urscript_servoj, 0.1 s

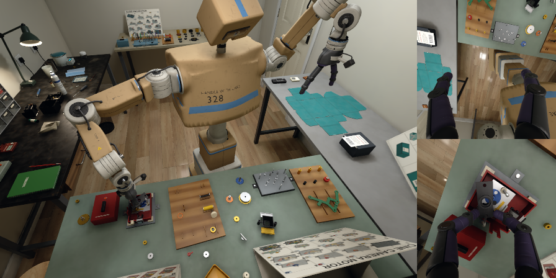R joints 86 81 -113 102 -69 -5 93, 233 -521 66, -10 -1 -99, 95 29 -10, 25, tips 0 -21 146, 0 20 146. L joints 165 28 -129 105 -84 60 -123, 298 281 478, 0 0 -100, 0 -100 0, 126, tips 0 75 146, 0 -74 147. Torso joints 587. Base. Camera 760 -382 888, -65 28 -71, 40 92 -1
servoj([1.4959, 1.4168, -1.9699, 1.7809, -1.1997, -0.0839, 1.6233]) # right
rq_move(205) # right
set_thumb([0.000, -0.021, 0.146]) # right
set_index([0.000, 0.020, 0.146]) # right
servoj([2.8797, 0.4875, -2.2550, 1.8382, -1.4682, 1.0553, -2.1500]) # left
rq_move(0) # left
set_thumb([0.000, 0.075, 0.146]) # left
set_index([0.000, -0.074, 0.147]) # left
set_torso([0.587])
set_base([0.000, 0.000, 0.0000])

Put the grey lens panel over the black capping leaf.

servoj([1.4895, 1.3972, -1.9749, 1.7934, -1.2149, -0.1219, 1.5889]) # right
rq_move(206) # right
set_base([0.000, 0.000, -0.0001])
